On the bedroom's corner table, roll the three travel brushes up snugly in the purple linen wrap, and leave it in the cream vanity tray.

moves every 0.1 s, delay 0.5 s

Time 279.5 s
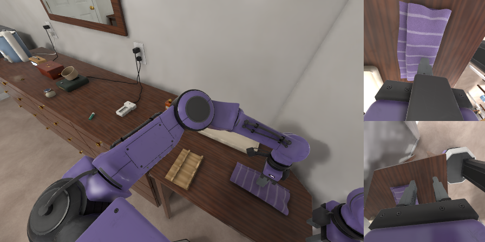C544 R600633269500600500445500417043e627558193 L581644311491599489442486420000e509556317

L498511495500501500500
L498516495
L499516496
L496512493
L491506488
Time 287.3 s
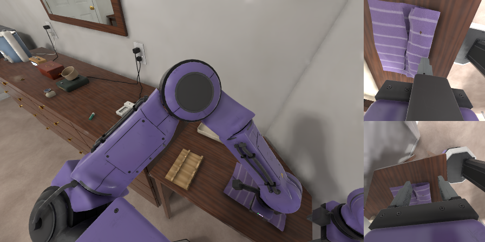C544 R600633270500600500445500417067e627556194 L568644290508599512443514419006e506532305

R487515556502500499513
R479516552
R473517548502500499509e478511549
R472518542
R475519535501500500500
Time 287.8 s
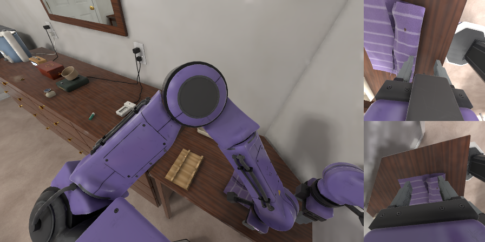C544 R600637289501600501445502417072e626556213 L563647284508599513445516418055e508531301

R483520521 L500504499e500502502
R490520507 L500508499e502505505
R495517498 L500511499e503508507
R497513495 L500511500e502509507
R498508497 L502508504e500507507
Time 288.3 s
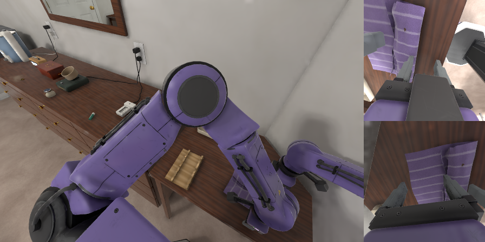C544 R592644312502600502445503417094e617559237 L563647284508599513445516418055e508531301

L504505508e499505506
L506503510e499504506
L507503511e499505506
L507503511e499505507
L507504512e499505507
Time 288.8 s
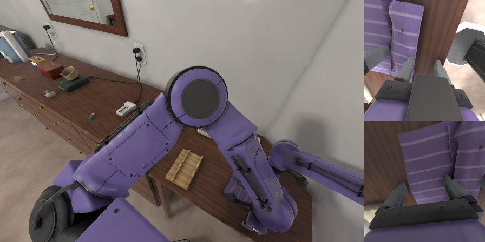C544 R586652316502600503445503417094e613564243 L563650284508599513445516418055e509534303

L507503512e499505507
L506503511e498505507
hold
L502504504
hold
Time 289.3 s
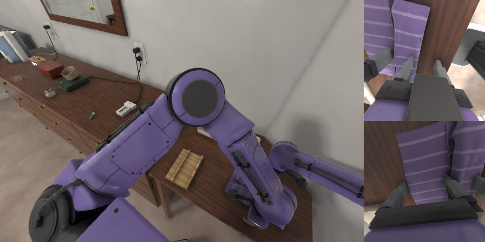C544 R586652316502600503445503417094e613564243 L566650288509599514445516418055e509536306

hold
hold
R504499505500500500496
R508494509500500500467 L500504501
R512486511499500501500 L502504505
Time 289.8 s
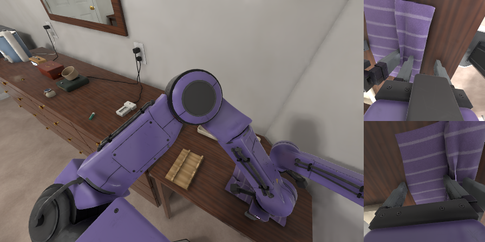C544 R586652316502600503445503417094e613564243 L569650291509599514445517418055e508538308

R516480508498500502480 L505504510
R525478495e510492485 L507505513
R532480479499500501497e519490471 L508505514
R534483463499500500500e524487459 L509505514
R530485454e524486452 L509503513
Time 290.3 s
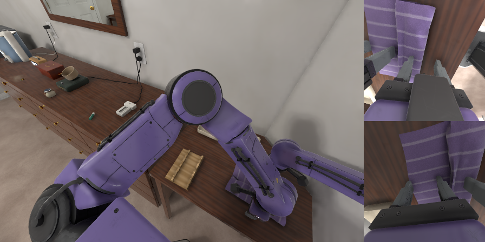C544 R588651318502600502445503417061e613564244 L569650292509599514445517418055e508538308

R521487447e522488448 L506493509
R513489444e519490445 L502485504500500501475
R504490442e515492445 L500482500
R496490441e511494446 L498485497499501501460
R491491443e508497447 L498492497499502501460
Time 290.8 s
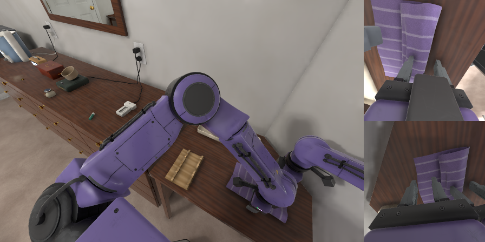C544 R600641310500600501445501417038e618560235 L572650297509599514445516418055e508540310

R490492447 L498497497498503501460
R492495456 L499501497499502500460
R494496467 L499502499499501500486
R496499481
hold
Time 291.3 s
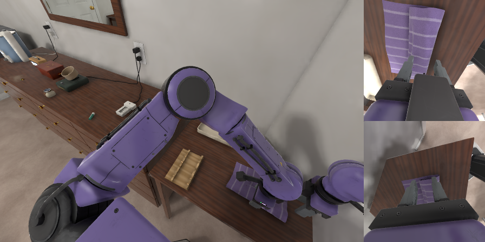C544 R603636285501600501445501417038e626556211 L573644299508599513444515418055e506539311

hold
hold
hold
hold
hold
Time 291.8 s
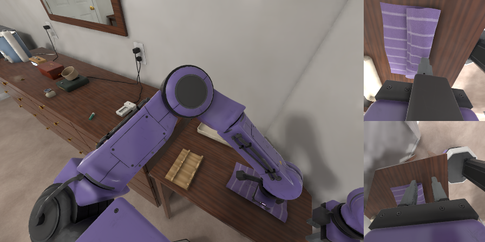C544 R600633270501600501445501417038e627557193 L572644298508599512442514420000e505539312

L498506498
L497511496500499500500
L497516496
L500516499
L504512505
L508506512
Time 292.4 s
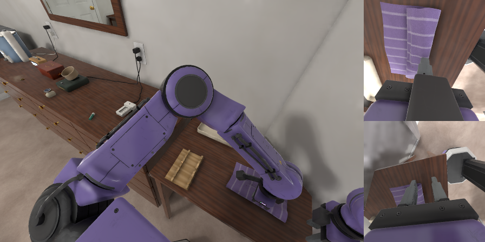C544 R600633269500600500445500417038e627557193 L572644298508599511442514420000e505539312

L512502519
R500501500 L515503523e500513509
L516503525e500514509
L516504525e501515508
L515504522e502513505
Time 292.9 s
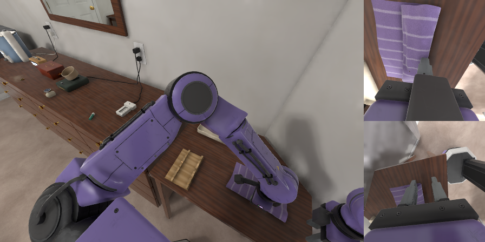C544 R600633269500600500445500417038e627557193 L573649298508599512443514419000e507541311

L513503519e502511504
L509497513e499503502
L503490504e497494500
L493487490e494483497
L485488479e493478495
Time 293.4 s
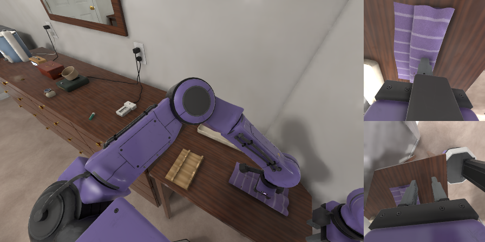C544 R600633269501600500445500417038e627557193 L579648308508599511443514419000e508546315

L482494475e494480494
L485498479e496485495
L491501487e498491497
Le499496499
hold
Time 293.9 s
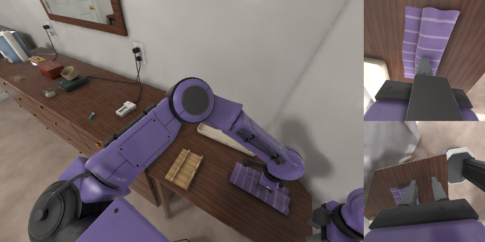C544 R600633269500600500445500417038e627557193 L580645309508599511443514419000e507547315

hold
hold
L500506500500499500500
L500512500
L500516500
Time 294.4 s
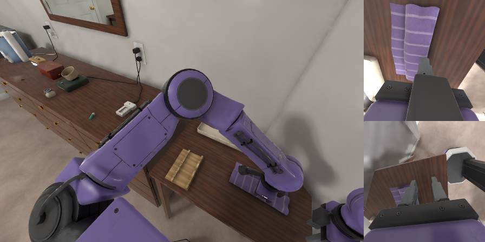C544 R600633269500600500445500417038e627557193 L576644302508599512443514419000e506541313

L500516502
L504511507
L509506514
L514502520
L516503525
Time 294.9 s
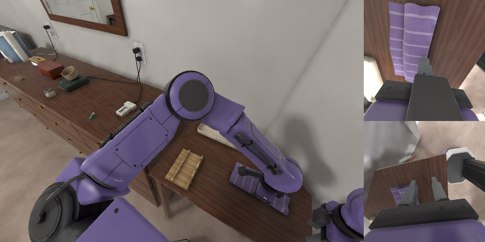C544 R600633269500600500445500417038e627557193 L576646302508599512444514419000e506542313

L518504527e502518507
L518504527e502518506
L516504525e503518505
L514503522500500500510
L510496514500500500507
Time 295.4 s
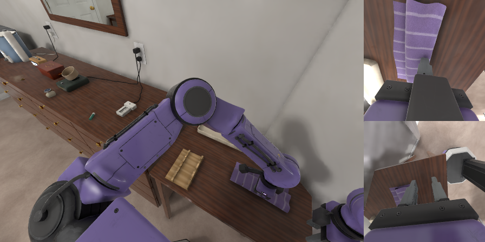C544 R600633269501600500445500417038e628557193 L579649308508599512444514419000e508546314

L505488506500500501524
L501486500498500502500
L497488497496500503540
L496494495495500503530
L496497495494500504540
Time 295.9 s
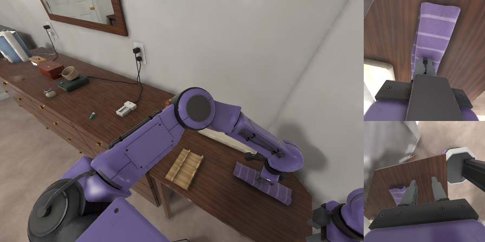C544 R600633269501600500445500417038e628557193 L587648318508599511444513418010e509553317

L497499495494500504531
L497499496494500504500
hold
L498500498
hold
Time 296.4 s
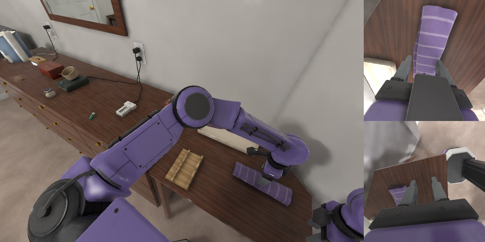C544 R600633269501600500445500417038e627557193 L586643318504600507443508418078e509553317

hold
hold
L504508499
L506514498
L506521498500501500500
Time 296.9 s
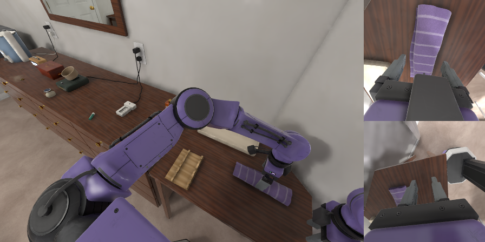C544 R600633269500600500445500417038e627557193 L585642316500600500443500418094e508555317

L504522499
L502522499
L500520500
L500513500
L500507500500500500488
L499502499
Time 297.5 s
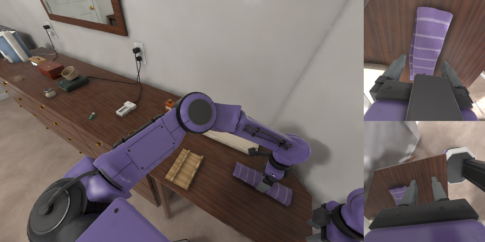C544 R600633269500600500445500417038e627557193 L587646316499600500443500418094e510557316

L499502498500500500487
L498502497
L498502496500500500490
L497502496
L498502497500500500497
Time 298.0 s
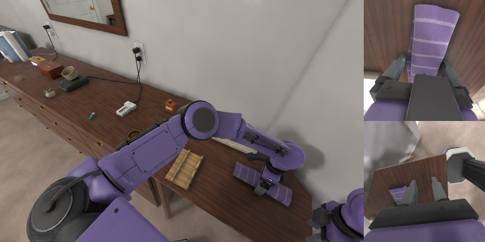C544 R600633269501600500445500417038e627557193 L587653316499600500442500418083e512562315

L498502497500500500490
hold
hold
hold
L500502500500500500491
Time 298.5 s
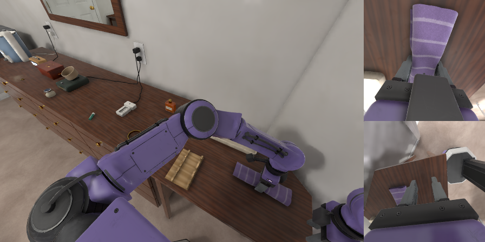C544 R600633269500600500445500417038e627557193 L586653315500600500443500418060e512561316

hold
hold
hold
L501501501500500500492
Le498501502
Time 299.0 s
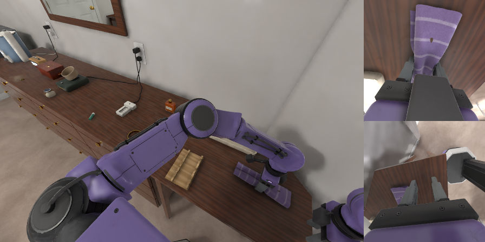C544 R600633269500600500445500417038e627557193 L586653314500600500443500418049e512560316

L500500500500500500490
L500499500
L499498500501500500490
hold
L500498500500500500490
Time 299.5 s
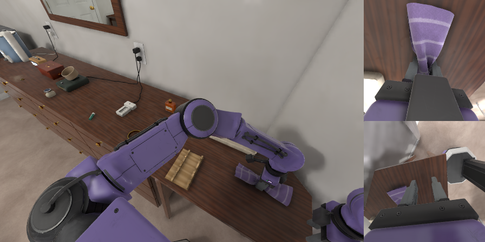C544 R600633269500600500445500417038e627557193 L586653314500600500442500418033e512560316

L500498500500500500490
L500499500500500500490
hold
hold
hold
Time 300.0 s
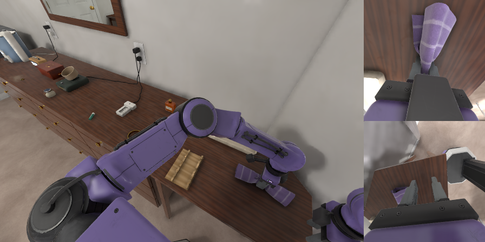C544 R600633269500600500445500417038e627557193 L586652314500600501442500418021e511560316

hold
L500501501
hold
hold
hold
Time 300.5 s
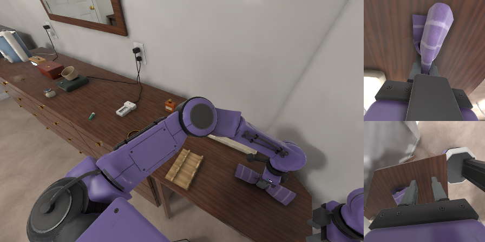C544 R600633269500600500445500417038e627557193 L586651314500600500443500418020e511560316

hold
L500495500
L500489500
L499482503
L497479506
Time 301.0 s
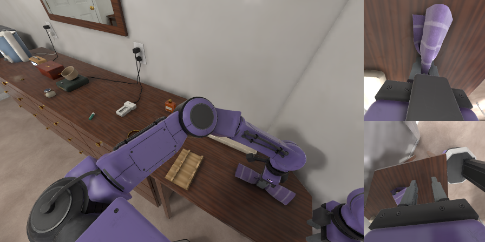C544 R600633269500600500445500417038e627557193 L586651314500600501442500418020e511560316

L497478509
L496480509
L498486507
hold
hold
hold
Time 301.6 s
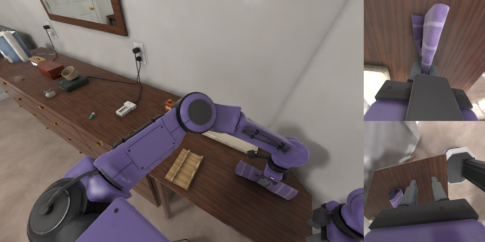C544 R600633269500600500445500417038e627557193 L586646315500600501443501418020e510556317

hold
L495498507500486500500
L491494514500473500500e493490504
L488492520500463500500
L488492522500461500500
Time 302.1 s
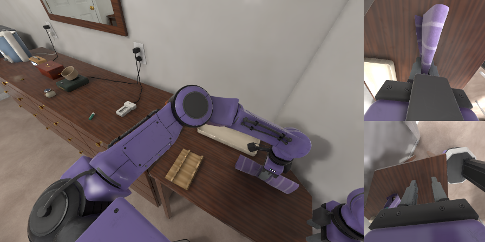C544 R600633269500600500445500417038e627557193 L585640318500600501442500418020e508553318

L488492522500460500500
L489493522500460499500
L489494521500460499500
L488496522500460498500e490487502
L488498522501460497500e489487502
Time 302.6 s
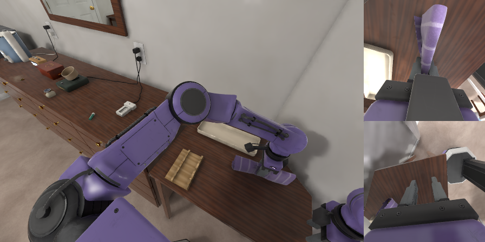C544 R600633269500600500445500417038e627557193 L582638322500600501466500406020e506551319

L489499522501460496500
L489500522501461495500
L489500522502461495500
L488500522502461495500
L488501522502460496500
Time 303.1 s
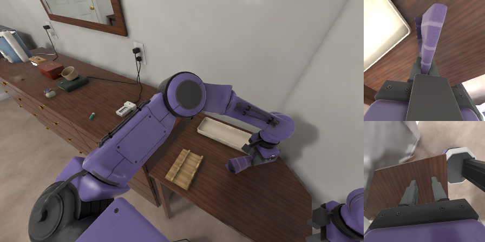C544 R600633269500600500445500417038e627557193 L577635331501600501528500404019e503544319

L488500523501460495500
L489501523501460494500e498491495
L490500524502461493500e497491495
L491500525502462492500
L492500526503462489500
